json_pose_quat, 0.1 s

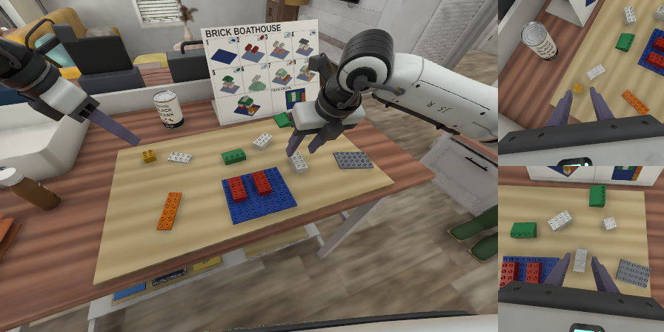R 495 -174 69, 34 5 -94, 12 -99 -1, 52. L 527 264 119, 29 -26 -92, -65 -76 1, 44. Base. Camera 148 -6 406, 66 -5 -75, -8 -100 0
{"right": {"position": [0.495, -0.174, 0.069], "rotation": [0.013, -0.983, -0.059, -0.173], "gripper": 0.052}, "left": {"position": [0.527, 0.264, 0.119], "rotation": [0.072, 0.920, -0.339, 0.185], "gripper": 0.044}, "base": [0.000, 0.000, 0.000]}

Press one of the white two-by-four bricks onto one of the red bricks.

{"right": {"position": [0.495, -0.174, 0.063], "rotation": [0.012, -0.983, -0.059, -0.175]}}
